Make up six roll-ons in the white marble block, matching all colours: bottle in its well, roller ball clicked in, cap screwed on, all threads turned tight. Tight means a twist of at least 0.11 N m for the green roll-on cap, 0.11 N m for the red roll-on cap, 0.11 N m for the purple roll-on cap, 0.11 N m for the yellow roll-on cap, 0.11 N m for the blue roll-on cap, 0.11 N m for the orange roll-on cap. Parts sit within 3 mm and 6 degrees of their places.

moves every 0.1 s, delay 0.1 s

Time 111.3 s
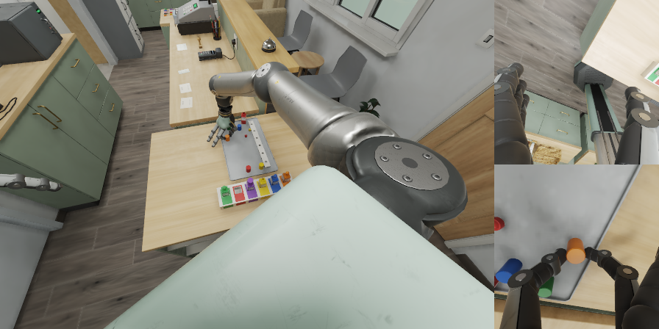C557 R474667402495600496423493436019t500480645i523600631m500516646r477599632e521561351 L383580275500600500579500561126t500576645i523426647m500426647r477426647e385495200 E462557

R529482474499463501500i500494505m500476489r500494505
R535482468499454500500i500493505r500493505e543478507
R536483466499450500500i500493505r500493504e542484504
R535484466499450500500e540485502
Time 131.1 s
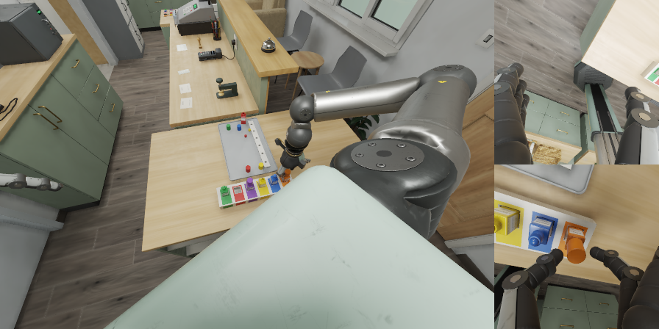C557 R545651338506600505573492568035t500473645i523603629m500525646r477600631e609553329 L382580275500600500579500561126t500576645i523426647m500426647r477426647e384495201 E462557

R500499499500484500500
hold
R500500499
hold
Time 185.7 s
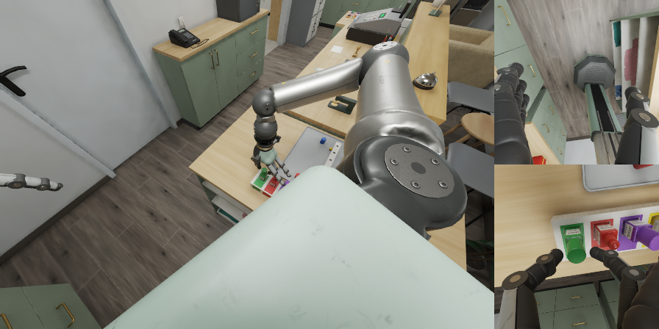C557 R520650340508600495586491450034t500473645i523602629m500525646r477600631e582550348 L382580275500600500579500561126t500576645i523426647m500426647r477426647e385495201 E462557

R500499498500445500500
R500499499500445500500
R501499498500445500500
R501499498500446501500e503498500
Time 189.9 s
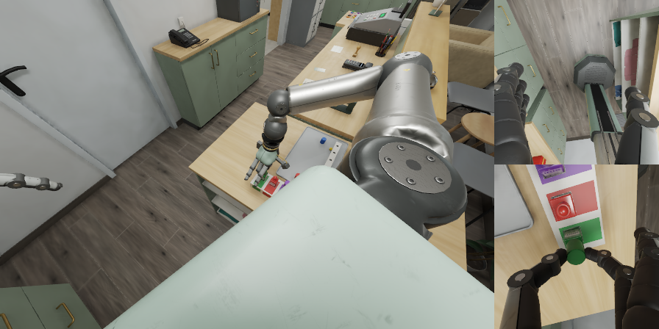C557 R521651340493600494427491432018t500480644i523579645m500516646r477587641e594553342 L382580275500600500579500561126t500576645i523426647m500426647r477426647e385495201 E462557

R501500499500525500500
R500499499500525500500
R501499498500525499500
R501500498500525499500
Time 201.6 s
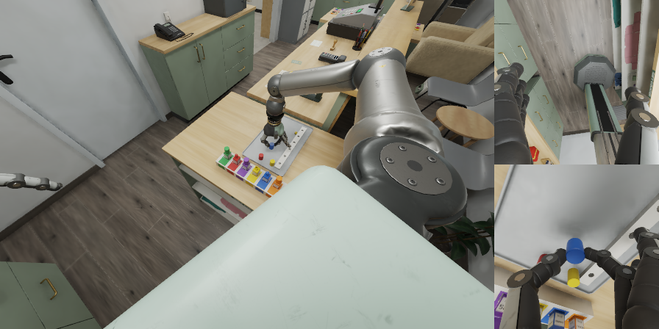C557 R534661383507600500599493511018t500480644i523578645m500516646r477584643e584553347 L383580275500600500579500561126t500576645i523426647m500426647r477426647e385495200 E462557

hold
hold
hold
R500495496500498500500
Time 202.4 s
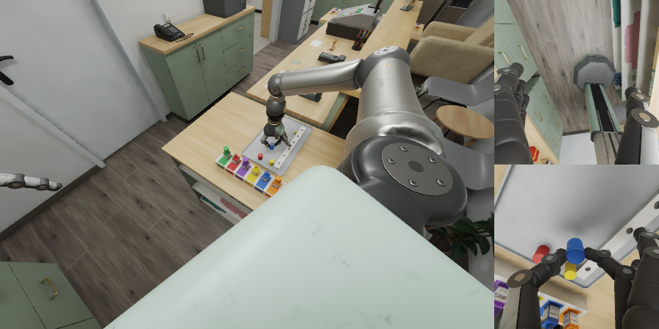C557 R533658380507600501598493520018t500480644i523578645m500516646r477584643e585552347 L382580275500600500579500561126t500576645i523426647m500426647r477426647e385495200 E462557

R489476456500467501500
R488475452500464500500
R489475452500464500500
R489475451499464500500
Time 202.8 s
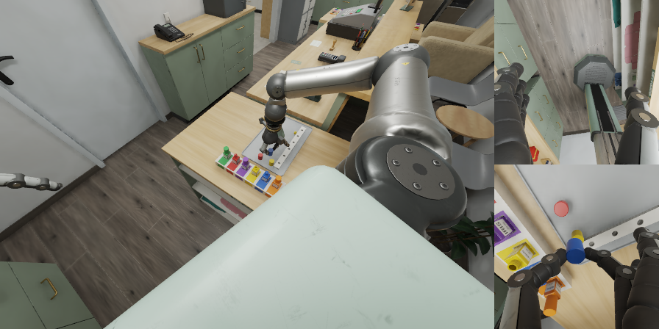C557 R529648363506600505578493562018t500480644i523578645m500516646r477584643e591549344 L382580275500600500579500561126t500576645i523426647m500426647r477426647e385495201 E462557

R490478453499465500500e498492500
R492484462499471500500e495490503
R493489471499478500500e492490504
R496497483499488500500
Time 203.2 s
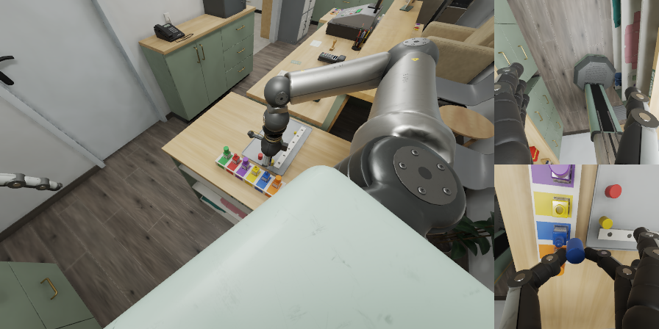C557 R524639344503600507537492593018t500480644i523578645m500516646r477584643e592546344 L382580275500600500579500561126t500576645i523426647m500426647r477426647e385495201 E462557

R499502492500495500500
hold
hold
hold
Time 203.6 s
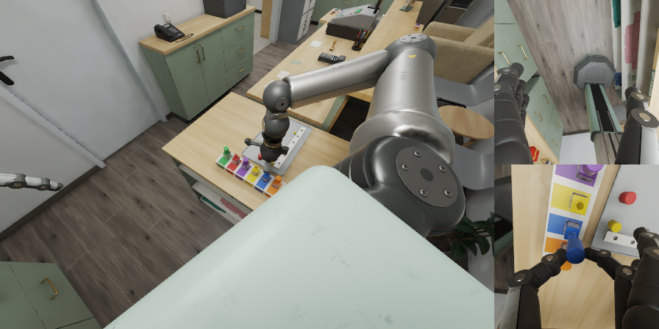C557 R523639339502600507525492597018t500480644i523578645m500516646r477584643e590545344 L382580275500600500579500561126t500576645i523426647m500426647r477426647e385495201 E462557

hold
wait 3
R501500499
hold
hold
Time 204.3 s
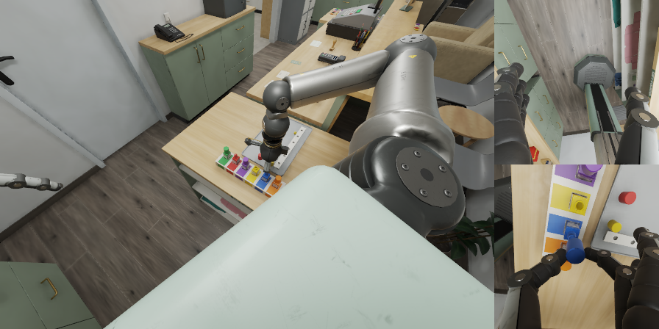C557 R523639339502600507526493596018t500480644i523578645m500516646r477584643e590545344 L382580275500600500579500561126t500576645i523426647m500426647r477426647e385495201 E462557

hold
R501504498499500501500
R501509498498500501500
R501512498
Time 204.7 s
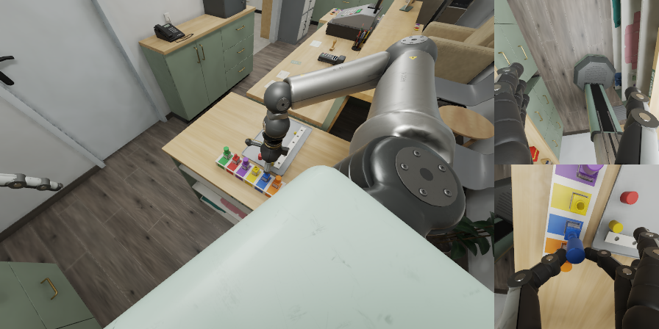C557 R524641339501600506526494596018t500480644i523578645m500516646r477584643e591546344 L382580275500600500579500561126t500576645i523426647m500426647r477426647e385495201 E462557

R501512498499499500500
R501512498500493500500
R500511498500487501500
R500510499500486500500
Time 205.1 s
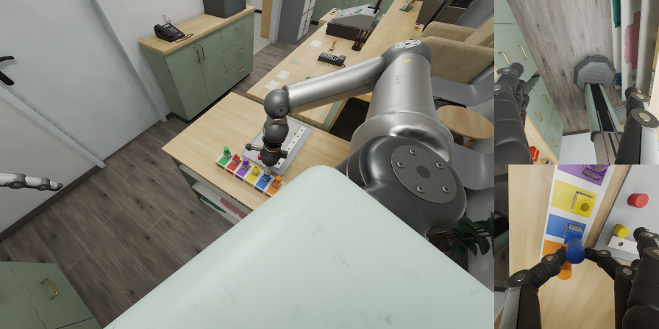C557 R524647339501600505518495598018t500480644i523578645m500516646r477584643e591548344 L382580275500600500579500561126t500576645i523426647m500426647r477426647e385495201 E462557

R501509499500490500500
R500505499500504500500
R500501499500521500500
R501500499500537500500e494498504
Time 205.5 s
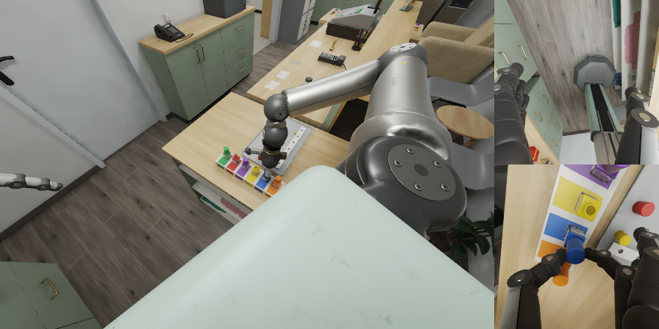C557 R523650339501600505516495599018t500480644i523578645m500516646r477584643e590549345 L382580275500600500579500561126t500576645i523426647m500426647r477426647e385495201 E462557

R501501499500549500500
R501501499501555500500
R501501499501555499500
R501501499500556499500e492500504
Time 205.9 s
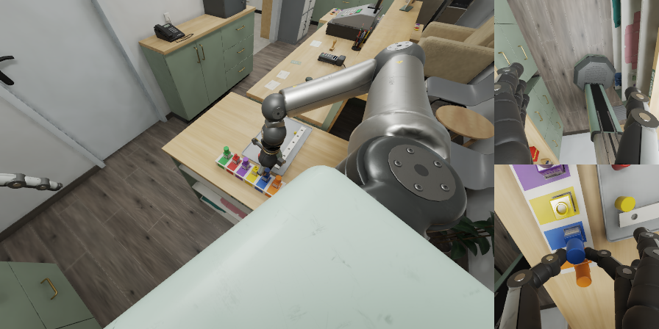C557 R524650339503600503578495563018t500480644i523578645m500516646r477584643e589549346 L382580275500600500579500561126t500576645i523426647m500426647r477426647e385495201 E462557

R500500499500556500500
R501500499500555500500
R501501499500556500500
R501501499500556499500e500500501
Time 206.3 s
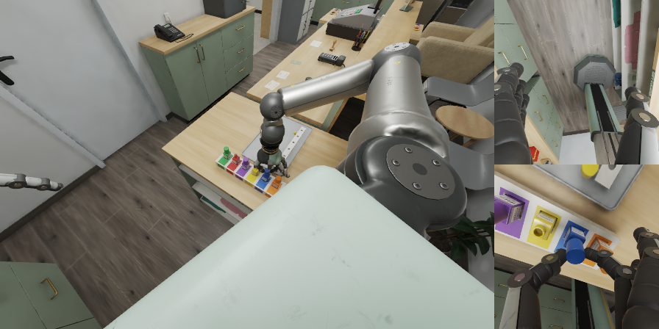C557 R524650338504600499599496484018t500480644i523578645m500516646r477584643e588550346 L382580275500600500579500561126t500576645i523426647m500426647r477426647e385495201 E462557

R501500499500555499500
R500501499500556499500
R500501499500553500500
R501500499500539500500
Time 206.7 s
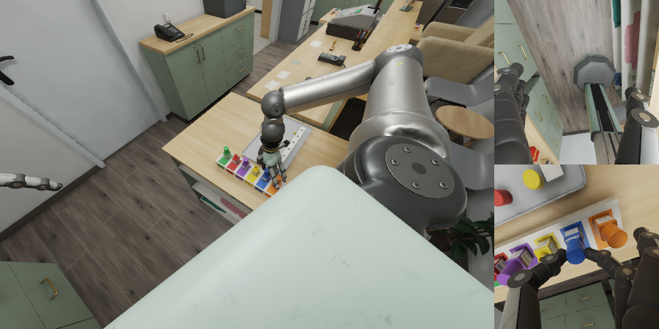C557 R524650338503600496554495416018t500480644i523578645m500516646r477584643e589550345 L382580275500600500579500561126t500576645i523426647m500426647r477426647e385495201 E462557

R501500499500526500500e500499500
R501501499500520500500
R501500499500518500500
R501500499500518500500
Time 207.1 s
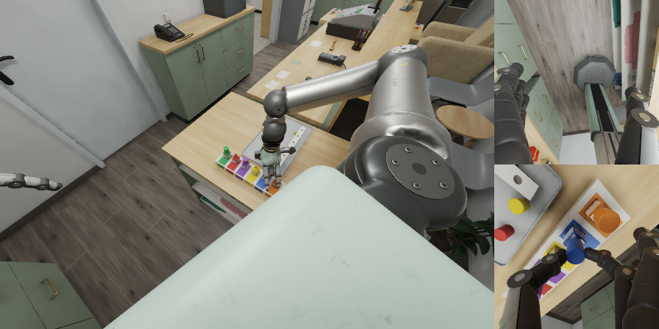C557 R523650338501600495517495402018t500480644i523578645m500516646r477584643e591550344 L382580275500600500579500561126t500576645i523426647m500426647r477426647e385495201 E462557

R501501499500518500500
R501500499500518499500
R501500499500519499500
R500501499501518500500
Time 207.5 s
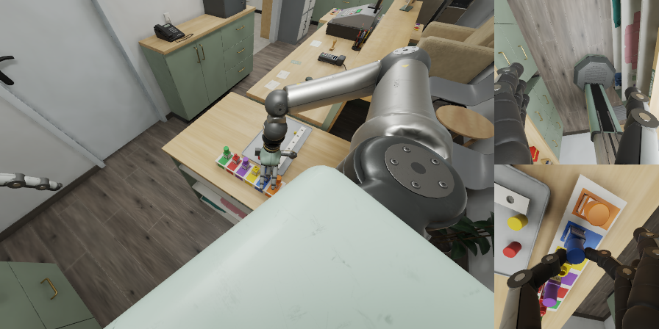C557 R523650338500600495489495401018t500480644i523578645m500516646r477584643e592551344 L382580275500600500579500561126t500576645i523426647m500426647r477426647e385495201 E462557

R500500499501518500500
R501500499500518500500
R501500500500521500500
R501500500500534500500e501499499
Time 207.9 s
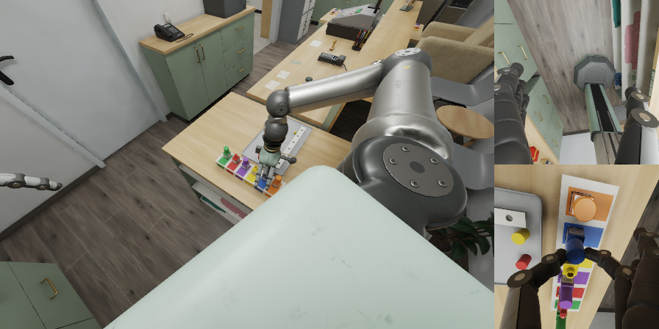C557 R523650338498600495462495408018t500480644i523578645m500516646r477584643e593551343 L382580275500600500579500561126t500576645i523426647m500426647r477426647e385495201 E462557

R501501499500547500500
R501500499500554500500
R501500499500555499500
R501501500500556499500
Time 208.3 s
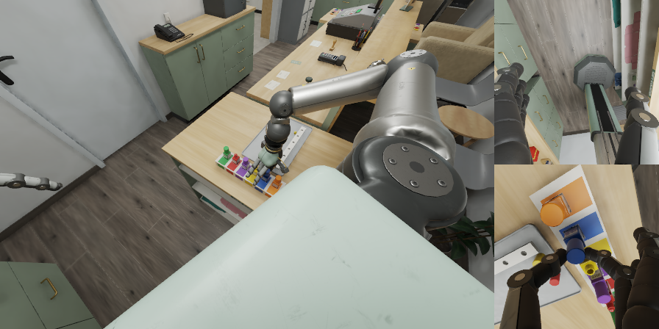C557 R523650338495600497411495455018t500480644i523578645m500516646r477584643e595551342 L382580275500600500579500561126t500576645i523426647m500426647r477426647e385495201 E462557

R501501500500552500500e499499500
R501500500500540500500
R501500499500526500500
R501500499500519499500
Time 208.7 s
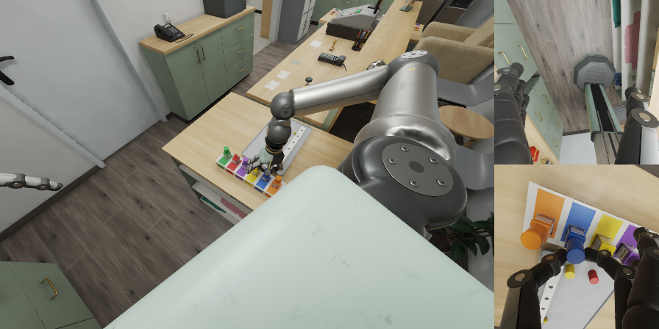C557 R523650339495600500402495521018t500480644i523578645m500516646r477584643e596551341 L382580275500600500579500561126t500576645i523426647m500426647r477426647e385495201 E462557

R500500499500518499500
R500500499500518500500
R501500499501520500500
R501500500501533500500
